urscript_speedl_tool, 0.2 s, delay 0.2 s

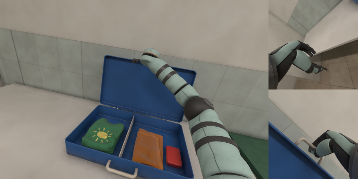R 106 106 739, 14 61 78, 13 -79 60, 0, tips 13 37 102, 14 44 103, 4 44 102. L -569 327 18, -9 99 15, 33 17 -93, 44, tips 12 -11 104, 18 -67 105, 3 -68 105. Base. Head -40 14. Camera 547, 6 40 92, 99 -14 0

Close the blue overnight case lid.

speedl(in_tool([0.000, -0.060, -0.095, 0.00, 0.00, 0.00]), a=5) # right
rq_move(255) # right
set_thumb([0.000, 0.000, 0.000]) # right
set_index([0.000, 0.000, 0.000]) # right
set_middle([0.000, 0.000, 0.000]) # right
speedl(in_tool([0.000, 0.000, 0.000, 0.00, 0.00, 0.00]), a=5) # left
rq_move(115) # left
set_thumb([0.000, 0.000, 0.000]) # left
set_index([0.000, 0.000, 0.000]) # left
set_middle([0.000, 0.000, 0.000]) # left
set_base([0.000, 0.000, 0.00])
set_head([0.00, 0.00])
